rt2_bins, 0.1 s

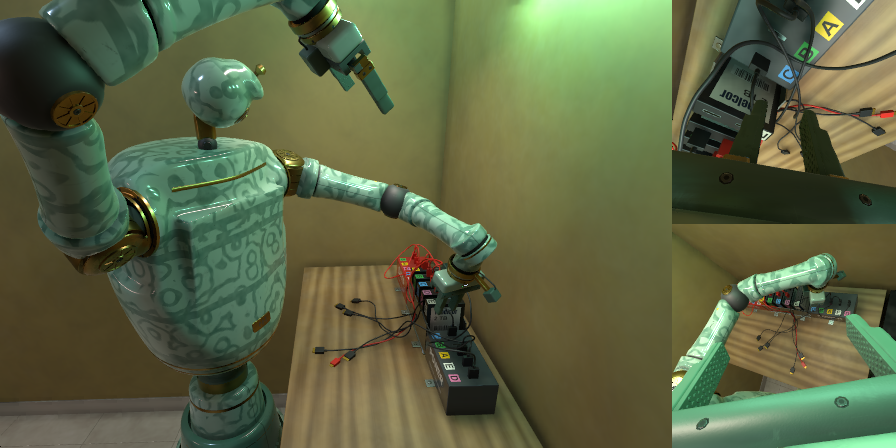R 382 34 692, 21 68 -71, 80 -54 -27, 110. L 489 286 187, -26 24 -94, -64 -77 -2, 32. Base. Camera 645 -542 700, -46 82 -34, 88 48 -2

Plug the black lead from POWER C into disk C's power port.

0 128 129 128 129 127 127 0 124 128 128 125 123 142 181 128 128 128
